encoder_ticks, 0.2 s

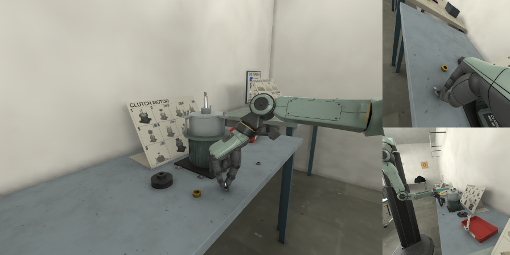R joints -80 3 90 24 -65 -43, 76 497 26, 0 0 -100, -47 88 0, 0, tips 19 47 148, 22 64 150, 8 52 84, -13 48 75. Torso joints 705. Base. Camera -434 366 337, 88 42 -24, 42 -91 -4
1138,2088,3068,2322,1312,1559,0,19,47,148,22,64,150,8,52,84,-13,48,75,705,0,0,2048

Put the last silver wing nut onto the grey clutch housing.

1138,2087,3088,2318,1294,1568,0,20,59,145,24,52,146,8,52,80,-13,48,73,705,0,0,2048
